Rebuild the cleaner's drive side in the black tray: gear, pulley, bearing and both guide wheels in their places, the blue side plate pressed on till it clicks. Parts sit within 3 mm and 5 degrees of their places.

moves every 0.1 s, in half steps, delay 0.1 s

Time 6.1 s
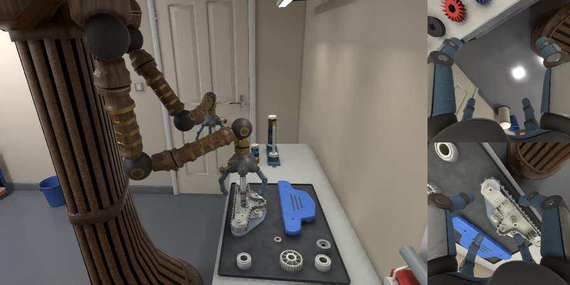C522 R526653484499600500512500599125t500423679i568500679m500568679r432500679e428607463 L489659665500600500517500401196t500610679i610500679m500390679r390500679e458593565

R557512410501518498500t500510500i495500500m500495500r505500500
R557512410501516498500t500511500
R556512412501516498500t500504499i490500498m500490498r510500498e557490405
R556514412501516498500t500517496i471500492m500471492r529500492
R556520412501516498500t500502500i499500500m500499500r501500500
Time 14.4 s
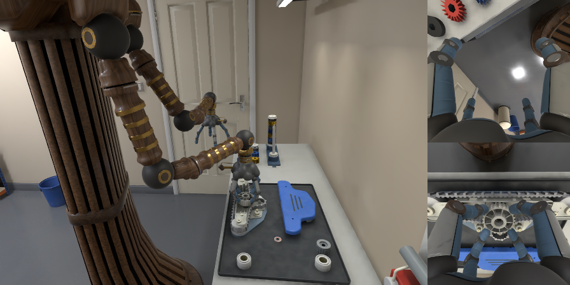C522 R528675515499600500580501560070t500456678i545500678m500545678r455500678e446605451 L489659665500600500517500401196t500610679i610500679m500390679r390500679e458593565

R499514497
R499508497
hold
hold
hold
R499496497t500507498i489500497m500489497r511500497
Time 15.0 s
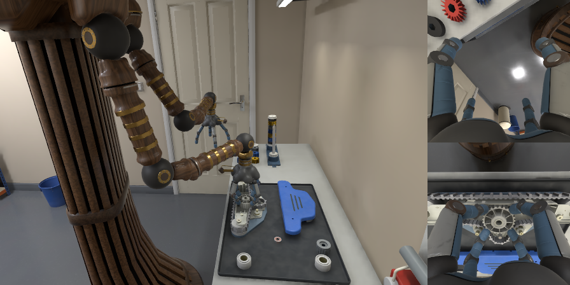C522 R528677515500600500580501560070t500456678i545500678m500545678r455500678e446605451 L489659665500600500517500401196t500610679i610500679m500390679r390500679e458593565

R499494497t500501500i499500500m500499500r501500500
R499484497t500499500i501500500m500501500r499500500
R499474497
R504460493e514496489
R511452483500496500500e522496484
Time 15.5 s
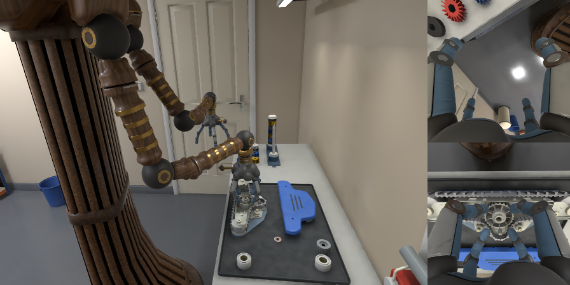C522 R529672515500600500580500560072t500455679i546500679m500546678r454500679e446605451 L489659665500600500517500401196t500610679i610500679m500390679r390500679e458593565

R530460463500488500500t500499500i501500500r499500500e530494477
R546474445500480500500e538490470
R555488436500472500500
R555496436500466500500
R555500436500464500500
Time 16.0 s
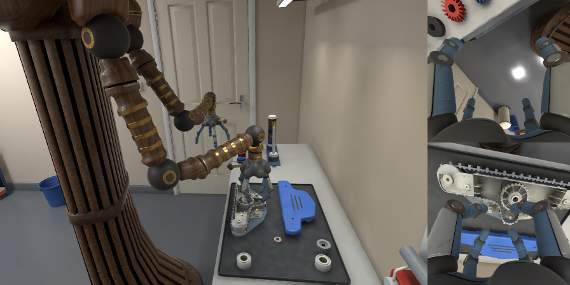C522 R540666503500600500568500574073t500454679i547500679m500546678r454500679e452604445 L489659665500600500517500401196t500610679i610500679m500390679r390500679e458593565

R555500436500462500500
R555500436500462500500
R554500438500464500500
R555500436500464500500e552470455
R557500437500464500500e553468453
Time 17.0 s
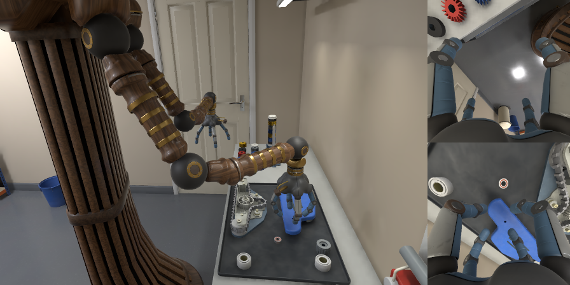C522 R572667468500600500502500600073t500454679i547500679m500546678r453500679e477590423 L489659664500600500517500401196t500610679i610500679m500390679r390500679e458593565

R554506438500464500500
R554508438500464500500
R555512440501464498500
R551520443499472497500
R543526450499484497500
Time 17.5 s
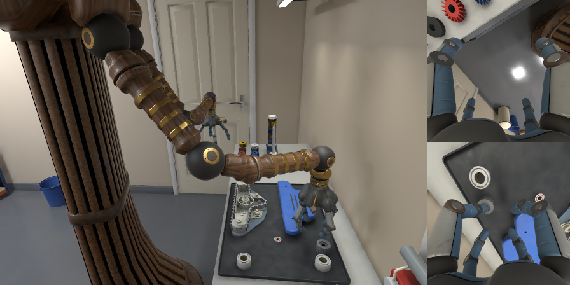C522 R587670451499600500467500595073t500454679i547500679m500546678r453500679e490579417 L489659664500600500517500401196t500610679i610500679m500390679r390500679e457593565

R525526468499492497500
R509520487
R500510496
hold
hold
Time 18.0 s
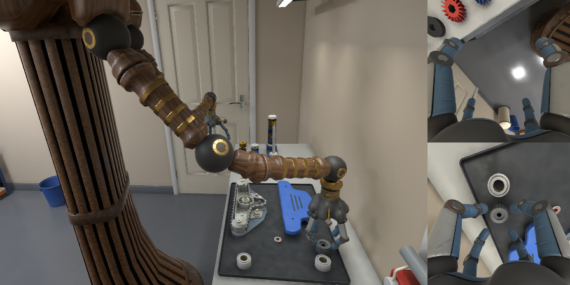C522 R593676444500600500462500593073t500454679i547500679m500546678r453500679e496575419 L489659664500600500517500401196t500610679i610500679m500390679r390500679e457593565

R496498503
hold
hold
R496498503
hold
R496496503
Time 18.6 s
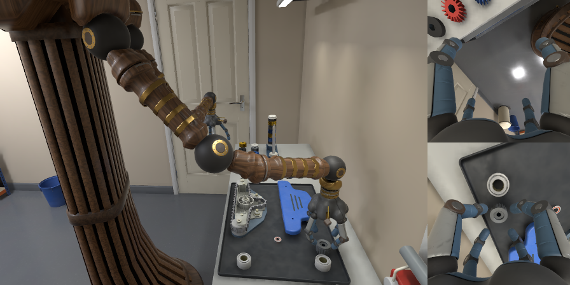C522 R593676445500600500462500593073t500454679i547500679m500546678r453500679e496575419 L489659664500600500517500401196t500610679i610500679m500390679r390500679e457593565

hold
R497498501
hold
R498502499t500504500i495500500m500496500r504500500
R498508499
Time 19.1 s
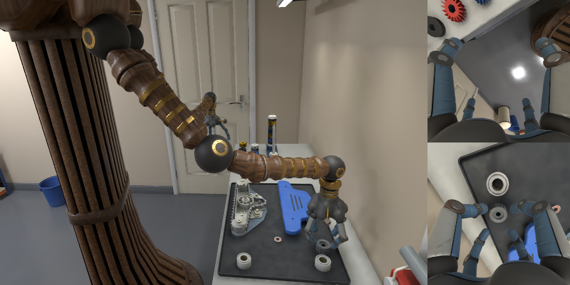C522 R593676445500600500462501593073t500454679i547500679m500546678r454500679e495575419 L489659664500600500517500401196t500610679i610500679m500390679r390500679e457593565

R499520502t500504500r504500500
R499532502t500504500i495500500m500496500r504500500
R498532499500500500500t500504500r504500500
R497522501t500504500i495500500m500496500r504500500
R497512501t500504500i495500500m500496500r504500500
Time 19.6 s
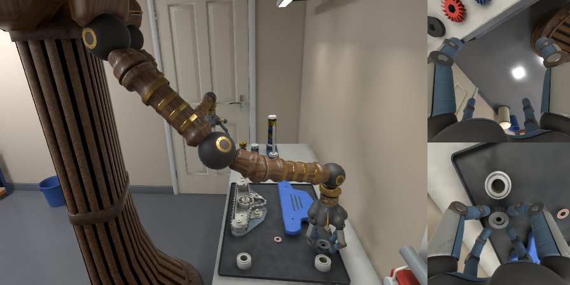C522 R593684445500600500462500593060t500461679i539500679m500540678r460500679e498575423 L489659664500600500517500401196t500610679i610500679m500390679r390500679e457593565

Rt500504500i495500500r504500500
R496498498t500504500i495500500m500496500r504500500
Rt500504500i495500500m500496500r505500500
Rt500504500i495500500r505500500
Rt500504500i495500500m500496500r505500500
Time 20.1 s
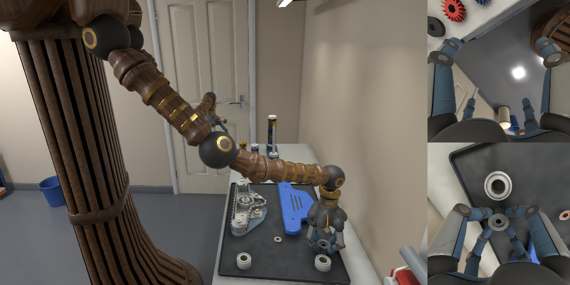C522 R593685445500600500462500593048t500467679i532500679m500534678r466500679e498575424 L489659664500600500517500401196t500610679i610500679m500390679r390500679e457593565

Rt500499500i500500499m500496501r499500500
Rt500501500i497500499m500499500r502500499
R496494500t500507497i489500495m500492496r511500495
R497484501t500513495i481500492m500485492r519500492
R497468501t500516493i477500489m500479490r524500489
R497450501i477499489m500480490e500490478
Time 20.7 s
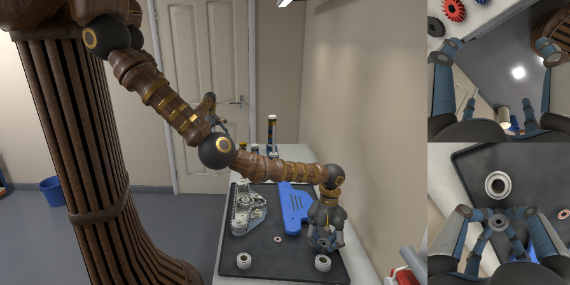C522 R593683445500600500462500593043t500469679i530501679m500532678r468500678e498575423 L489659664500600500517500401196t500610679i610500679m500390679r390500679e457593565

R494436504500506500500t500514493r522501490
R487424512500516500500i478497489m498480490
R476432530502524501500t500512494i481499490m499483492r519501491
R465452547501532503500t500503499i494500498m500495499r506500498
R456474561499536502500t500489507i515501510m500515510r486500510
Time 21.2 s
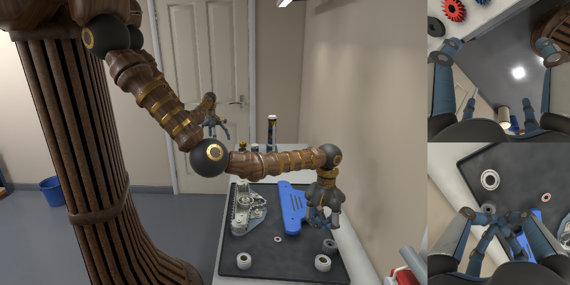C522 R590665449501600500476500597010t500484672i509499669m500513669r489500669e492576416 L489659664500600500517500401196t500610679i610500679m500390679r390500679e457593565

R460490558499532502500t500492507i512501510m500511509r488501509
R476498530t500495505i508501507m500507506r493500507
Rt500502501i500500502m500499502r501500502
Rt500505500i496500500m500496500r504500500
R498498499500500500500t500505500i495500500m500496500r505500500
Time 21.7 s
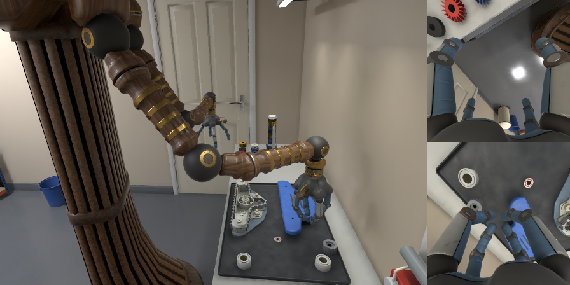C522 R584663458500600499493501600026t500477679i520500679m500523679r480500679e487581419 L489659664500600500517500401196t500610679i610500679m500390679r390500679e458593565

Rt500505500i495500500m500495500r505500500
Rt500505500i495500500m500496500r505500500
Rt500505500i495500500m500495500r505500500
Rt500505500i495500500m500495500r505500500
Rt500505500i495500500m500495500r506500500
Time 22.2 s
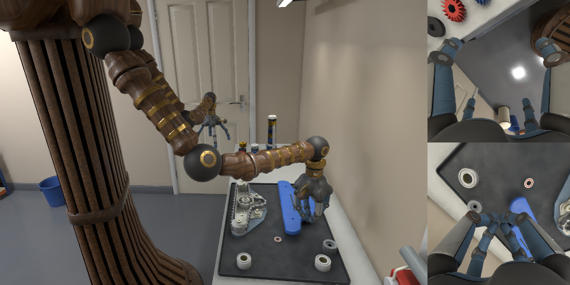C522 R584663458500600499493501600012t500486679i513500679m500517679r486500679e487581419 L489659664500600500517500401196t500610679i610500679m500390679r390500679e457593565

Rt500505500i494500500m500495500r506500500
R499498497500502500500t500497499i505500499m500501499r496500499
R505500494500508500500t500491499i511500498m500507499r490500498
R510502489500518500500t500486499i516500499m500513499r484500499
R511504488500528500500t500483500i519500500m500517500r481500500
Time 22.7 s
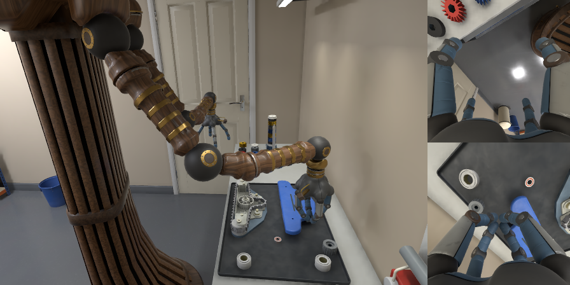C522 R585664457500600499498501600016t500482679i517500678m500517678r484500678e488581419 L489659664500600500517500401196t500610679i610500679m500390679r390500679e457593565

R513502488501534498500t500483501i519500501m500519501r481500501
R512502490501536498500t500483500i519500500m500519500r481500500
R510502489500538500500t500486500i516500500m500516500r484500500
R508504488498538499500
R510504489498536499500t500496500
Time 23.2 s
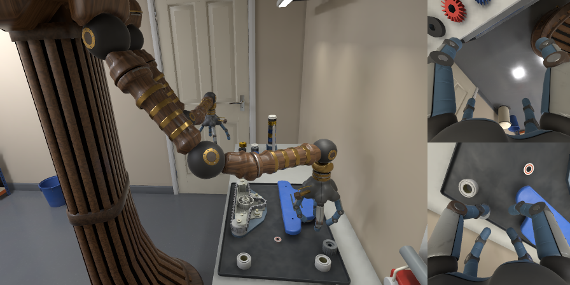C522 R589665454500600500535501594071t500455679i545500678m500545678r455500679e490581422 L489659664500600500517500401196t500610679i610500679m500390679r390500679e457593565

R510504489500536500500
R511502488501538498500
R510504489501536498500
R509504491500536500500
R512504490498536499500
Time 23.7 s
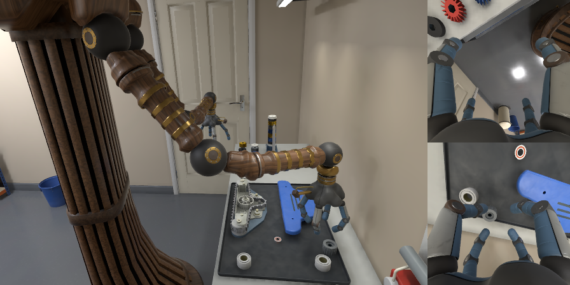C522 R592667451500600500563500578074t500454679i547500678m500547679r453500679e492580424 L489659664500600500517500401196t500610679i610500679m500390679r390500679e457593565

R512506490498536499500
R510506489500538500500
R509506491501538498500
R509506491501536498500e517488506
R507508490500536500500
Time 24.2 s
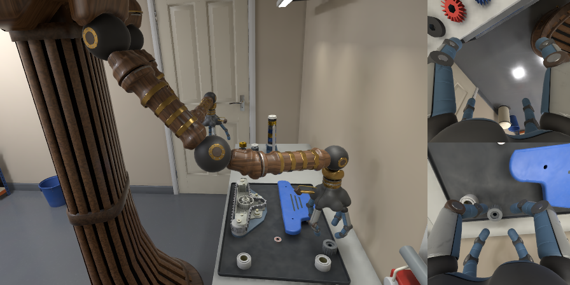C522 R596669448500600500588500547074t500454679i547500678m500547679r453500679e495578427 L489659664500600500517500401196t500610679i610500679m500390679r390500679e457593565

R507508490500536500500
R506510492501536498500
R509514491499536497500
R507518490498532499500
R504520496500518500500
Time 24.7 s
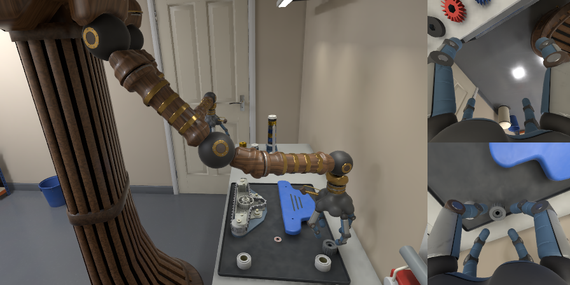C522 R599673446500600500599500517074t500454679i547500678m500547679r453500679e497577429 L489659664500600500517500401196t500610679i610500679m500390679r390500679e457593565

R502518496
R499510497
hold
hold
hold
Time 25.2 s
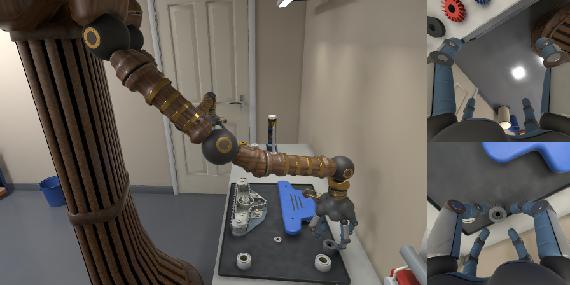C522 R599677445500600500599500512074t500454679i547500678m500547679r453500679e500575432 L489659664500600500517500401196t500610679i610500679m500390679r390500679e457593565

hold
hold
R498498499
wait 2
Rt500501500
R496504498t500505500i496500500m500496500r505500500
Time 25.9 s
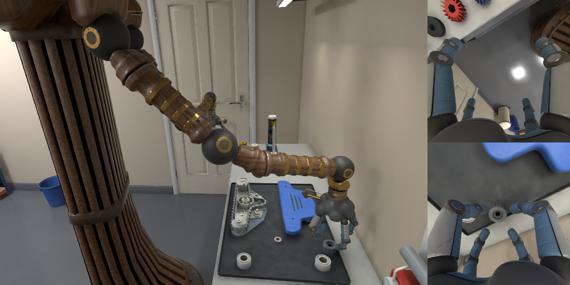C522 R600677445500600500599500512074t500454679i547500678m500547679r453500679e500575432 L489659664500600500517500401196t500610679i610500679m500390679r390500679e457593565

R495512497
R494524499500502500500t500505500i496500500m500496500
R494532499t500505500i496500500m500496500r505500500
R496528500t500505500i496500500m500496500r505500500
R496518500t500505500i496500500m500496500r505500500
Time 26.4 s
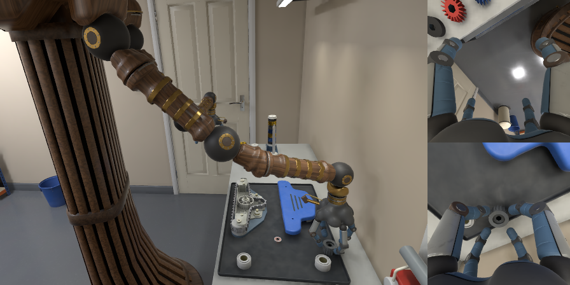C522 R599683445500600500599500511061t500461679i542500678m500541679r459500679e502574434 L489659664500600500517500401196t500610679i610500679m500390679r390500679e457593565

Rt500505500i496500500m500496500r505500500
Rt500505500i496500500m500496500r505500500
Rt500505500i496500500m500496500r505500500
Rt500505500i496500500m500496500r505500500
R497498501t500505500i496500500m500496500r505500500
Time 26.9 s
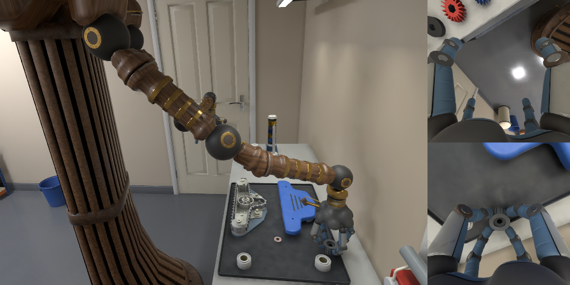C522 R599685444500600500599500511047t500469679i536500679m500536679r467500679e503573435 L489659664500600500517500401196t500610679i610500679m500390679r390500679e457593565

Rt500500499i496500500m500501500r505500500
Rt500499499i499500500r500500499
R496496500t500508497i493500497m500491496r508500496
R496490500t500514495i485500493m500482493r516500492
R496480500t500517492i478499489m500476489r523500489
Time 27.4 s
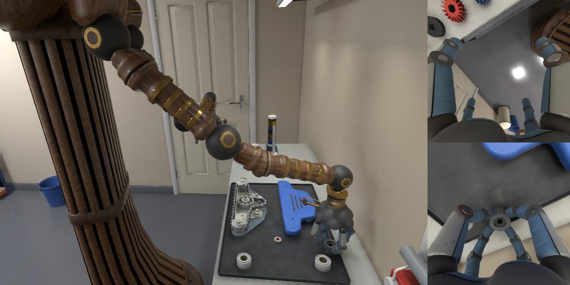C522 R599685445500600500599500511044t500471679i533501679m500535678r470500678e503573435 L489659664500600500517500401196t500610679i610500679m500390679r390500679e457593565

R496464500r521500490
R496448500m501478490
R493434505500498500500
R487428513500494500500t500515493e484508478
R469438534500490500500e476516486
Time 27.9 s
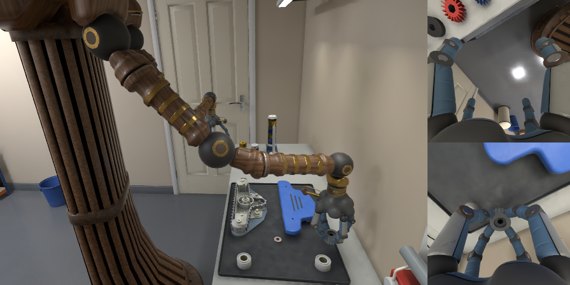C522 R598672446501600500599499512042t500472678i533501678m500534678r471501678e497577430 L489659664500600500517500401196t500610679i610500679m500390679r390500679e457593565

R455454554499486502500e470524498
R442478571499482502500
R435492579499482502500
R434500583501482503500
R434502581502480501500
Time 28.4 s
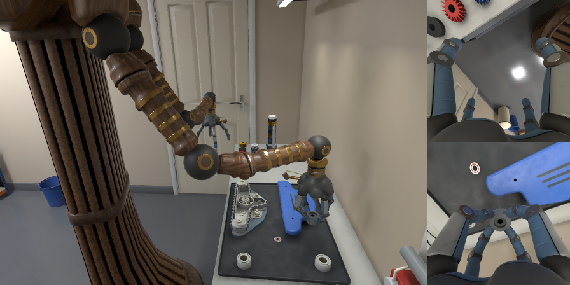C522 R585663463501600500596500527042t500472678i533500678m500534678r471501678e486586430 L489659664500600500517500401196t500610679i610500679m500390679r390500679e457593565

R434504581500480500500
R433502580499482502500e471520521
R434502581501482503500e477516520
R435502579502480501500e476516521
R435502579500480500500
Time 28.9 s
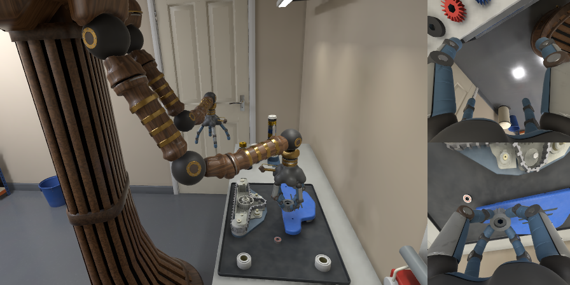C522 R567664485500600500590500544042t500472678i533500678m500534678r471501678e475594436 L489659664500600500517500401196t500610679i610500679m500390679r390500679e458593565

R435502579500482500500i478500490r519499491
R435504579502482501500
R437506576502484501500
R443510568500488500500
R455516554500492500500
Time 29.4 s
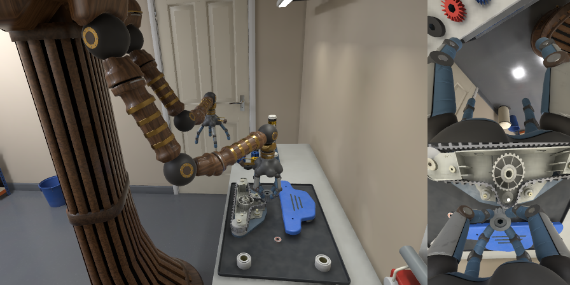C522 R550666508500600500581500559042t500472678i533501678m500534678r471500678e466599443 L489659665500600500517500401196t500610679i610500679m500390679r390500679e458593565

R471518535
R486516515
R494508504
R496502498
hold
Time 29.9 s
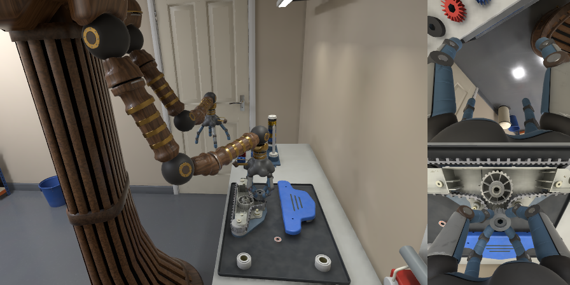C522 R544670514500600500580500561042t500472678i533501678m500534678r471500678e464600447 L489659665500600500517500401196t500610679i610500679m500390679r390500679e458593565

hold
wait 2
Rt500516492m502478490r519500491
R499500497
hold
R497498496
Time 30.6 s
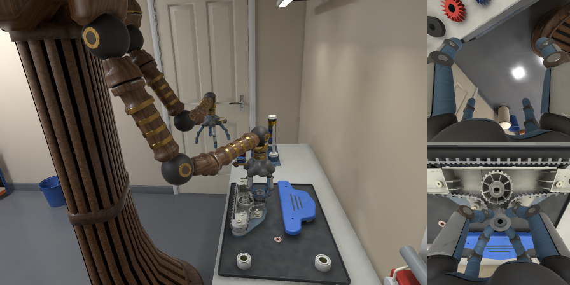C522 R544670514500600500580500561042t500472678i533501678m500534678r471501678e464600447 L489659665500600500517500401196t500610679i610500679m500390679r390500679e458593565

hold
hold
R496502494500496500500
R496508491500494500500
R495512493500496500500e507496495
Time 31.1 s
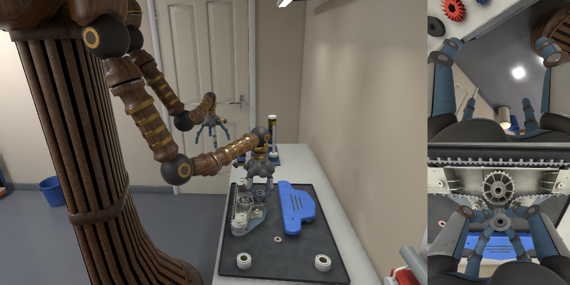C522 R544671513500600500578500563042t500472678i533501678m500534678r471501678e463600447 L489659665500600500517500401196t500610679i610500679m500390679r390500679e458593565

R497514496
R499518497
R498522499
R496520498
R497514496
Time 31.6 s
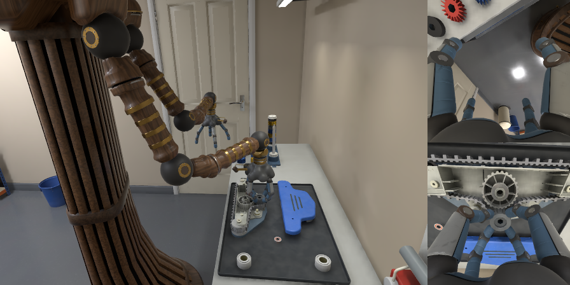C522 R544676513500600500578500563042t500472678i533501678m500534678r471501678e463600446 L489659665500600500517500401196t500610679i610500679m500390679r390500679e458593565

R499506497
hold
hold
Rt501512494i483501493m501483493r514499494
R498494499t500504498i494500498m500494498r505500498
R498484499t500499500i501500500m500501500r499500500
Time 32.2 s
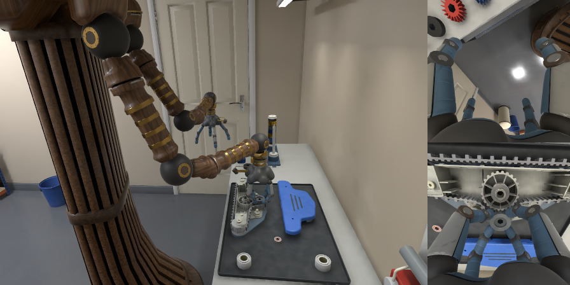C522 R544677513500600500578500563043t500472678i533501678m500534678r471501678e463600446 L489659665500600500517500401196t500610679i610500679m500390679r390500679e458593565

R499474497t500499500i501500500
R499460488t500498500i501500500m500501500r499500500
R500452478500498500500i502500499m500502499r498500499
R506462452500488500500t500493500i505500500m500505500r493500500
R515476422500480500500t500493500i505500500m500505500
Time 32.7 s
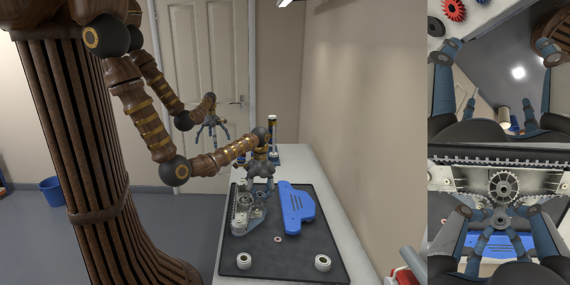C522 R544668510501600500576499565049t500469679i536501678m500537678r469501678e462600445 L489659665500600500517500401196t500610679i610500679m500390679r390500679e458593565

R517490403500474500500i503499501m500503501e488502465
R517502395499470502500i499499500m500499500
R519508391497468501500t500499500m500497500r499499500
R517514395498466499500
R516522396500466500500
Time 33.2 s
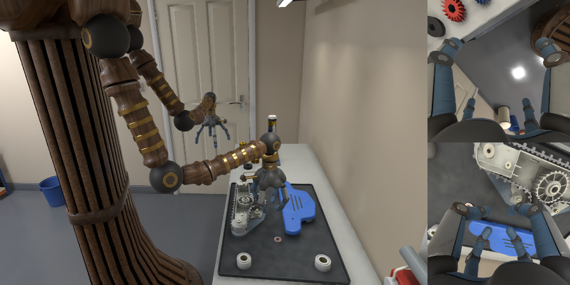C522 R550667482500600500556499583058t500462679i539500679m500539679r463500679e456602438 L489659664500600500517500401196t500610679i610500679m500390679r390500679e458593565

R516530401499470502500
R514540420498476499500e505492467
R510546440498482499500
R504540466
R499526488498498499500
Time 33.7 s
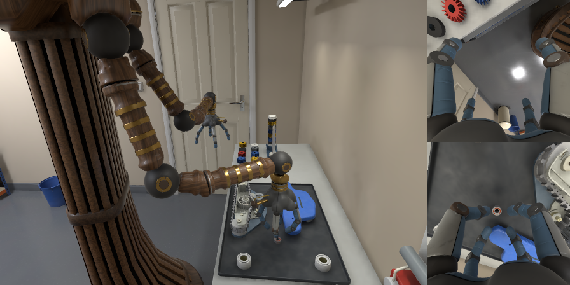C522 R554679460500600501535500594057t500462679i538500679m500538679r462500679e454601430 L489659664500600500517500401196t500610679i610500679m500390679r390500679e458593565

R496512498
hold
hold
hold
R497506501t500503500i497500500m500498500r502500500
